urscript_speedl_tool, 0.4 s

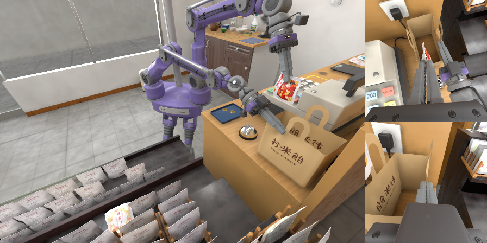R 317 401 438, 47 31 -82, -87 0 -50, 0. L 342 260 542, 17 85 -51, -95 0 -32, 2. Camera 718, -4 61 79, 100 7 0

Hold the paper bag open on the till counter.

speedl(in_tool([0.000, 0.000, 0.000, 0.00, 0.00, 0.00]), a=5) # right
rq_move(255) # right
speedl(in_tool([0.000, 0.000, 0.000, 0.00, 0.00, 0.00]), a=5) # left
rq_move(239) # left
